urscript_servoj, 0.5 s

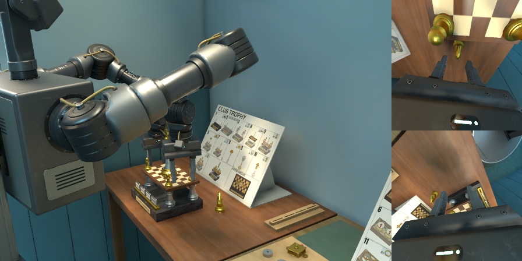R joints 111 15 -116 121 -63 7 136, 430 -120 172, 0 0 -100, -84 54 0, 47. L joints 101 12 -127 87 -65 5 -132, 581 202 96, 9 20 -98, -90 43 0, 44. Torso joints 734. Base. Camera -320 -974 674, 66 69 -30, 71 -70 -4
servoj([1.9337, 0.2680, -2.0216, 2.1126, -1.0976, 0.1267, 2.3695]) # right
rq_move(146) # right
servoj([1.7700, 0.2075, -2.2221, 1.5148, -1.1385, 0.0855, -2.2964]) # left
rq_move(153) # left
set_torso([0.734])
set_base([0.000, 0.000, 0.0000])

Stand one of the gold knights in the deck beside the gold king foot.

servoj([1.9338, 0.2682, -2.0215, 2.1137, -1.0976, 0.1261, 2.3704]) # right
servoj([1.6732, 0.1949, -2.2438, 1.4619, -1.0956, 0.0130, -2.3183]) # left
set_base([0.000, 0.000, -0.0005])
